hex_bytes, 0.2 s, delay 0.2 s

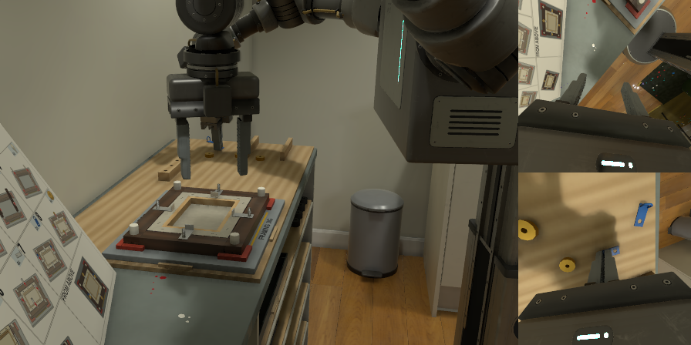R -112 446 1566, 6 98 20, 27 -21 94, 3. L -57 236 722, 0 100 0, 97 0 23, 64. Base. Camera 472, 0 32 95, 100 -1 0

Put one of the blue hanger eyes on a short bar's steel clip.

79B6E07508187DD91EFFF8008008008008008006B6800800800
